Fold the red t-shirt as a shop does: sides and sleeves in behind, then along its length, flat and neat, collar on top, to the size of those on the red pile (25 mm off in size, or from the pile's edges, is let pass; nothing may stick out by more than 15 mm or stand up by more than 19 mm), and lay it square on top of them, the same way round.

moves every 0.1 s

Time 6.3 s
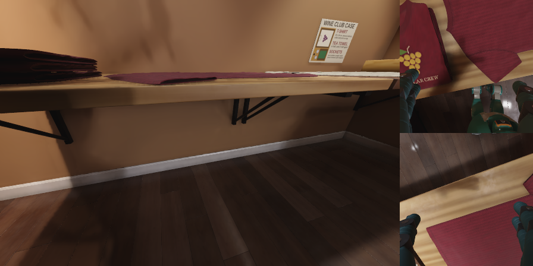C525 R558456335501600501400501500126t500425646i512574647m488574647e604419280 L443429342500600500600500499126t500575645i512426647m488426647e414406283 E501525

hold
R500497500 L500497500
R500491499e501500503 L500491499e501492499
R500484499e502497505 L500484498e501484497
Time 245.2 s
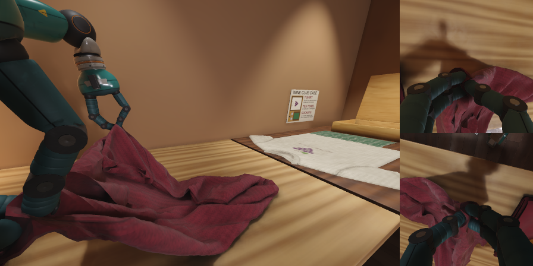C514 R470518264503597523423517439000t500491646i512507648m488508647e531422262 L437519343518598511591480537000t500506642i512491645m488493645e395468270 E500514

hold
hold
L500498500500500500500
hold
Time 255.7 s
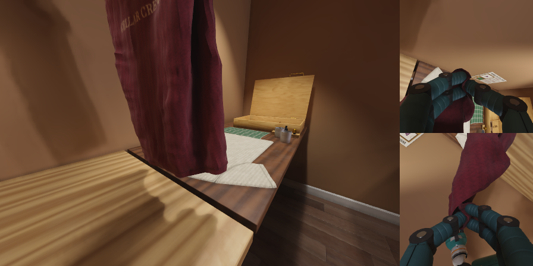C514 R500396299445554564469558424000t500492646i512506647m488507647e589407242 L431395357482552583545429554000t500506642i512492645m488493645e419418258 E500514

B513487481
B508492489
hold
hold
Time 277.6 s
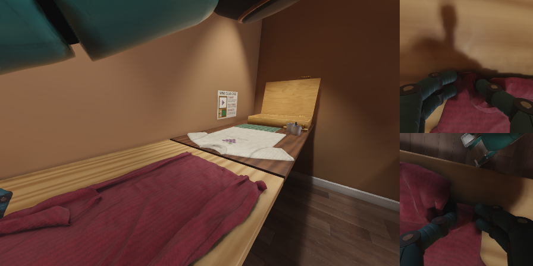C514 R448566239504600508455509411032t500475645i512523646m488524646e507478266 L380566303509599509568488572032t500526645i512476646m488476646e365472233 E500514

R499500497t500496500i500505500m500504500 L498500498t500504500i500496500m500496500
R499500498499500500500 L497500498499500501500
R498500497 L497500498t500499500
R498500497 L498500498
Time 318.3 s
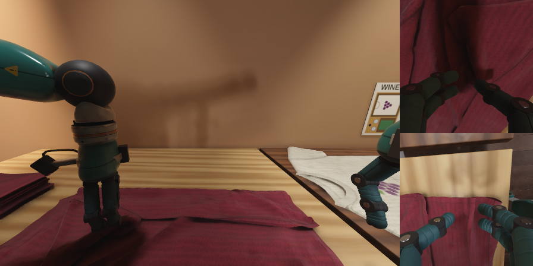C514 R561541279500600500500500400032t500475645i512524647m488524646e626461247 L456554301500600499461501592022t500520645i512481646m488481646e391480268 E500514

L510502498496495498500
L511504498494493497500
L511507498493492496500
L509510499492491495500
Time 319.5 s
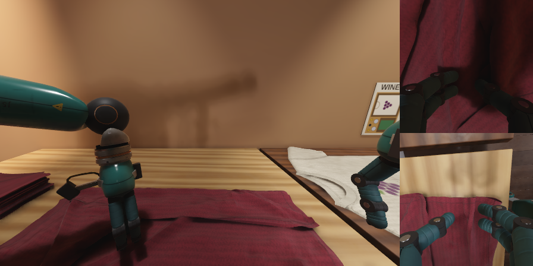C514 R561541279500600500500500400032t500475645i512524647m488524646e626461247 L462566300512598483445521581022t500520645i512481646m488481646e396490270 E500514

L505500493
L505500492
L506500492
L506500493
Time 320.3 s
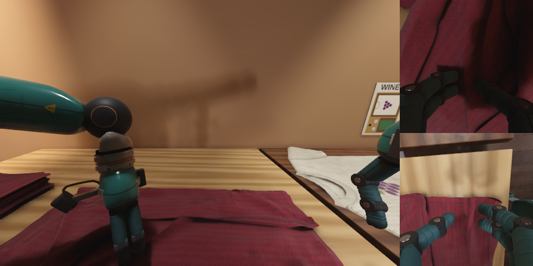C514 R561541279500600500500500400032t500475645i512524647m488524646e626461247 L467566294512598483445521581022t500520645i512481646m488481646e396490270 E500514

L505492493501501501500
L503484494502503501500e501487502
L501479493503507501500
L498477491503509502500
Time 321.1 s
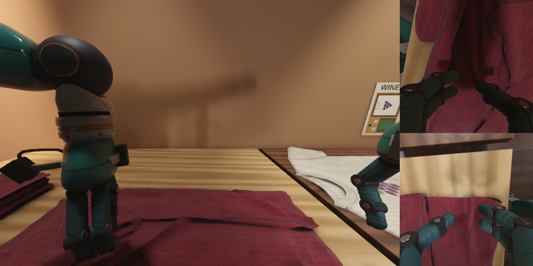C514 R561541279500600500500500400032t500475645i512524647m488524646e626461247 L462549287504599491467510594022t500520645i512481646m488481646e392479268 E500514

L476484493503512501500
L475488494502511502500
L477492495502509501500
L481495497502507501500
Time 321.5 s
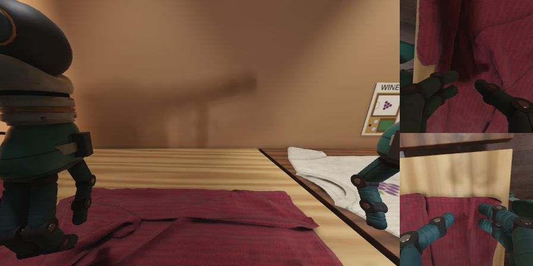C514 R561541279500600500500500400032t500475645i512524647m488524646e626461247 L452544284502600494481506598022t500520645i512481646m488481646e384473261 E500514

L489498499
hold
L500500500
hold
L500500501t500503500i500497500m500496500
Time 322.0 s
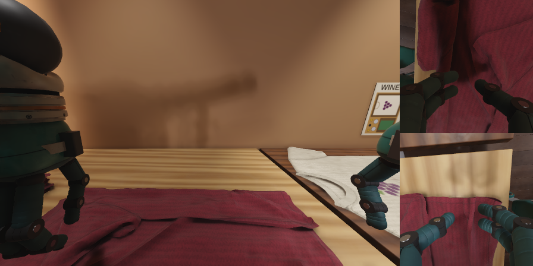C514 R561541279500600500500500400032t500475645i512524647m488524646e626461247 L450544284501600495483505598022t500520645i512481646m488481646e382472259 E500514

L502501505500498500500
L504502510501496500500i500497500m500497500
L506503515501493500500
L506505519501492500500
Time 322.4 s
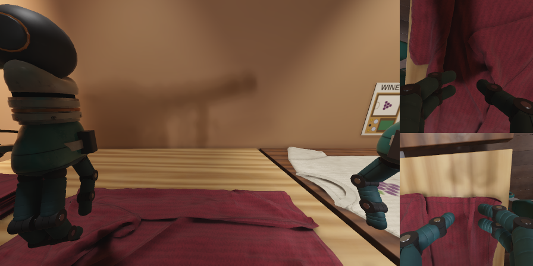C514 R561541279500600500500500400032t500475645i512524647m488524646e626461247 L452545289501600496475504597028t500523645i512478646m488478646e384473262 E500514

L507509521501491501500
L507512522502489501500
L507514521502489500500
L506515520502489500500e511507510
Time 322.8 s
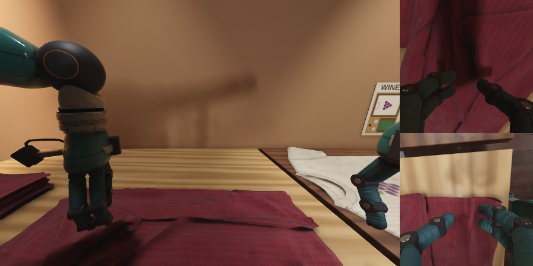C514 R561541279500600500500500400032t500475645i512524647m488524646e626461247 L455550299501600498461502592028t500523645i512478646m488478646e389477266 E500514

L506517519502489501500e512507510
L506518518502489501500
L504519516501490500500
L502522514500492500500
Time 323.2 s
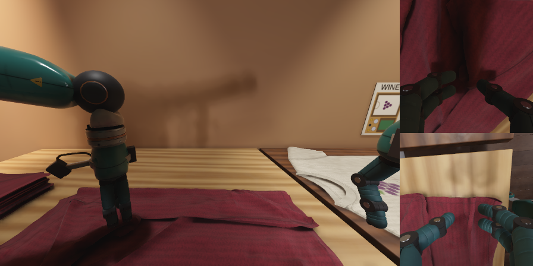C514 R561541279500600500500500400032t500475645i512524647m488524646e626461247 L457558306500600499447500585028t500523645i512478646m488478646e394481270 E500514

L500522510501495500500
L500521505501497500500
L499517503500498500500
L499513501
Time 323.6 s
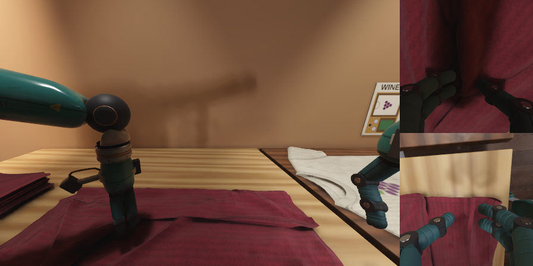C514 R561541279500600500500500400032t500475645i512524647m488524646e626461247 L456566309500600500443500582028t500523645i512478646m488478646e396487271 E500514

L499508500
hold
L500500500
hold
Lt500506500i500495500m500495500
L501500499t500516500i500485500m500487500
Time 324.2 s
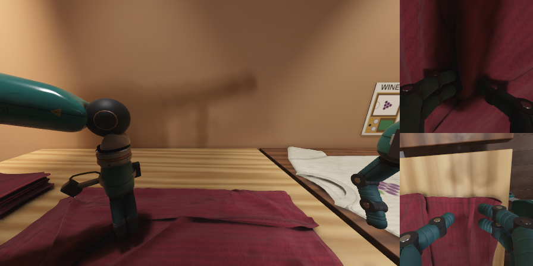C514 R561541279500600500500500400032t500475645i512524647m488524646e626461247 L456568309500600500443500582029t500524645i512477646m488477646e397488271 E500514

L502500498t500525500i500476500m500482500
L502500498t500524499i500477499
L502500498t500518499i500489500
L502500498t500510499i500499500
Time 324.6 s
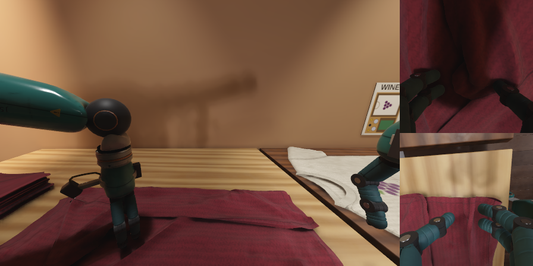C514 R561541279500600500500500400032t500475645i512524647m488524646e626461247 L457568308500600500443500582074t500549645i512454646m488461647e397488271 E500514

L502500497t500503500i500502500m500502500
L501500497t500487501i500508500m500508500
L501500497t500476499i500513499m500515498
L502500498t500471497i500517498m500517497
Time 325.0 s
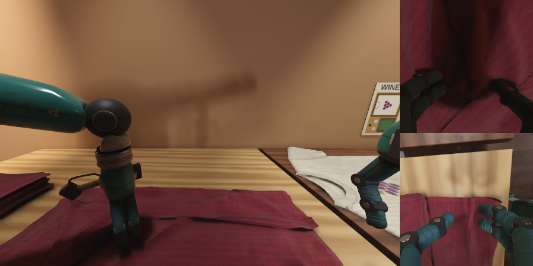C514 R561541279500600500500500400032t500475645i512524647m488524646e626461247 L458568307500600500443500582061t500542645i512461646m488466646e397488271 E500514

L502500498i500514498m500514497
L502500497t500507501i500496501m500490501
L502500497t500517503i500488502m500483503
L502501498
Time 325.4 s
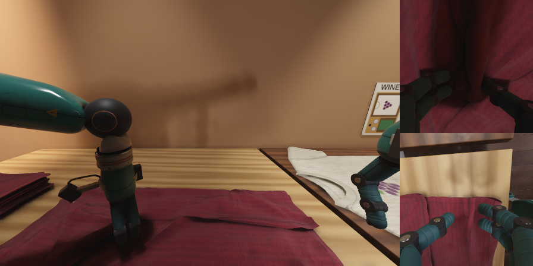C514 R561541279500600500500500400032t500475645i512524647m488524646e626461247 L459568306500600500443500582050t500534645i512466646m488468646e397488271 E500514

L501501498t500508501m500491501
L501500498t500503500
Lt500502500
Lt500502500
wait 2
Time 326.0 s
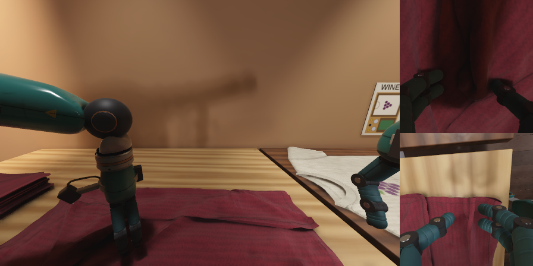C514 R561541279500600500500500400032t500475645i512524647m488524646e626461247 L459568305500600500443500582066t500542646i512460647m488460647e397488271 E500514

L500492500
L499483500
L499477500500502500500
L499474499500504500500t500499500
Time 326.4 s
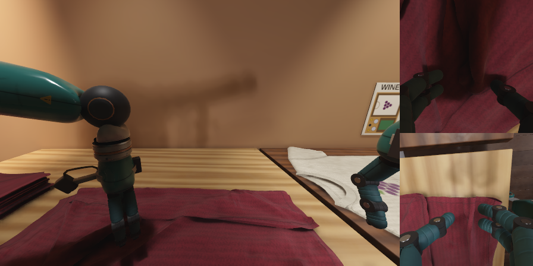C514 R561541279500600500500500400032t500475645i512524647m488524646e626461247 L459561305500600500444500583066t500543646i512460647m488459647e396485271 E500514

L496474496500508500500
L491475492500512500500
L487478486500514500500
L482479481500514500500
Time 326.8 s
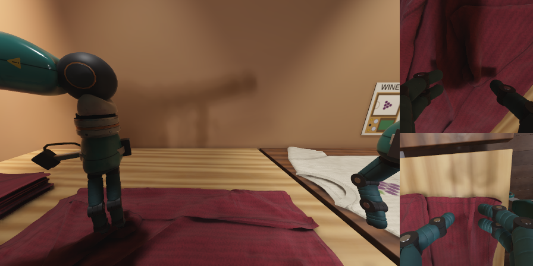C514 R561541279500600500500500400032t500475645i512524647m488524646e626461247 L456551301500600500458500591066t500542646i512460647m488459647e391478268 E500514

L478483476500513500500
L476486475500512500500e476483477
L477491475499510500500
L479494478499509500500
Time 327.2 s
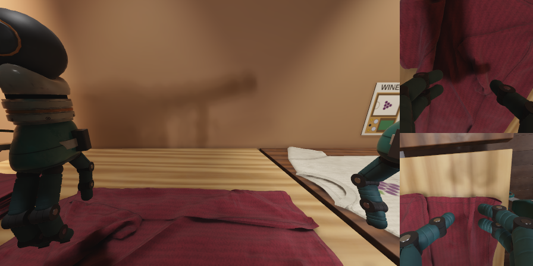C514 R561541279500600500500500400032t500475645i512524647m488524646e626461247 L446544291500600500475500597066t500542646i512460647m488459647e380471258 E500514

L483498481500507500500
L487498486500505500500
L493499492
hold
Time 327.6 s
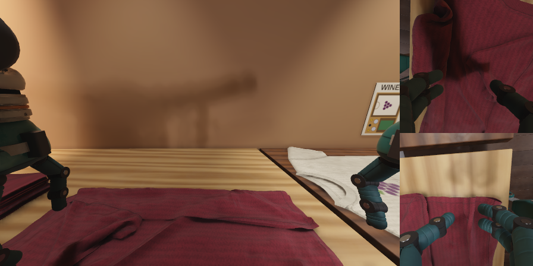C514 R561541279500600500500500400032t500475645i512524647m488524646e626461247 L440543284500600500483500598066t500542646i512460647m488459647e375469251 E500514

L500501500
hold
B499500500
B490500500
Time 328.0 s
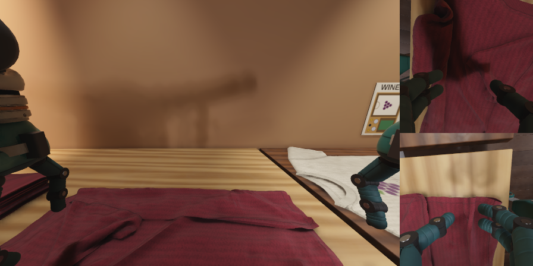C514 R561541279500600500500500400032t500475645i512524647m488524646e626461247 L440544284500600500483500598066t500542646i512460647m488459647e375469251 E500514

L500500500500501500500 B475500499
B461500499
B455500499
B460500499
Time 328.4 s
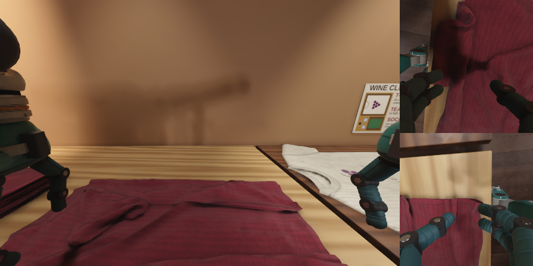C514 R561541279500600500500500400032t500475645i512524647m488524646e626461248 L440543284500600500483500599066t500542646i512460647m488459647e375469252 E500514

B475501499
hold
hold
hold
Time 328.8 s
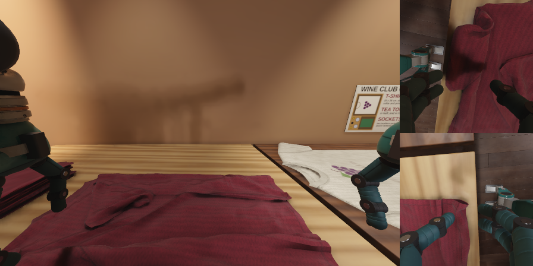C514 R561541279500600500500500400032t500475645i512524647m488524646e626461247 L440544284500600500483500599066t500542646i512459647m488459647e375469251 E500514

hold
hold
hold
hold
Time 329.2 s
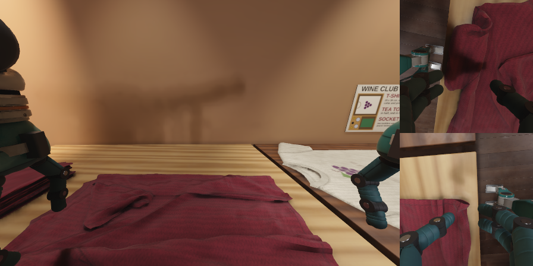C514 R561541279500600500500500400032t500475645i512524647m488524646e626461248 L440544284500600500483500599066t500542646i512459647m488459647e375469252 E500514

hold
hold
hold
R497506501i500499500 L498504497500502500500t500493500i500507500m500507500
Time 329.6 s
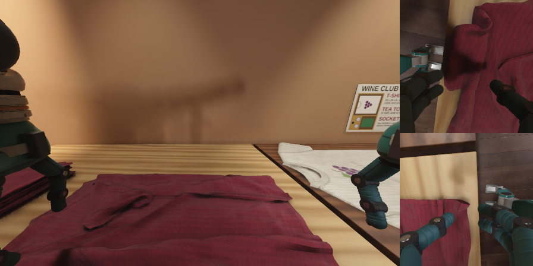C514 R561541279500600500500500400032t500475645i512524647m488524646e626461248 L440544284500600500483500599066t500542646i512459647m488459647e375469251 E500514

R494512503t500505499i500496499m500497499 L496509495500504500500t500488500i500512500m500512500
R492516505t500502500i500498500m500499500 L493513493500505500500t500488500i500512500m500512500
R490519505t500506499i500495499m500495499 L492515491500506500500t500488500i500512500m500512500
R490521504t500499501i500501501m500500501 L492516490500507500500t500496499i500503499m500503499
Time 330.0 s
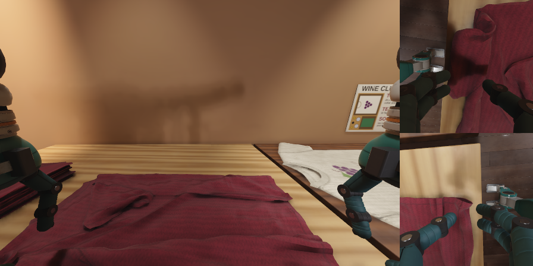C514 R558548280500600500500500400027t500478645i512521646m488522646e623465252 L438549281500600500491500600042t500530646i512471647m488471647e373471249 E500514

R491520505 L492516491500507500500t500487497i500510498m500510498
R492517504 L493514492500505500500t500497499i500502499m500502499
R493513504i500501500 L495511494500504500500t500489497i500509498m500509498
R496508502 L498505497t500502502i500501501m500501501
